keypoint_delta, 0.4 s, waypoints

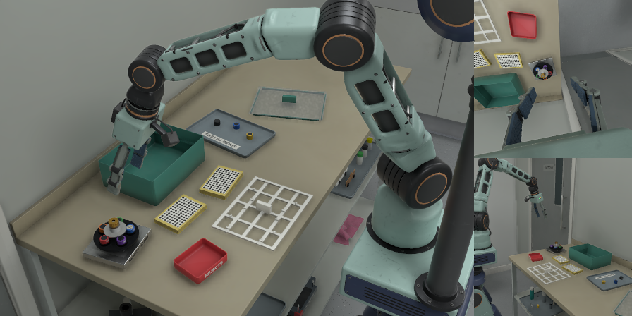R -254 721 950, -32 94 14, -36 1 -93, 85. Base. Camera 1035, -1 59 81, 100 3 0

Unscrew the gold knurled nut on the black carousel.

R465539537573525445466489542 B500500500
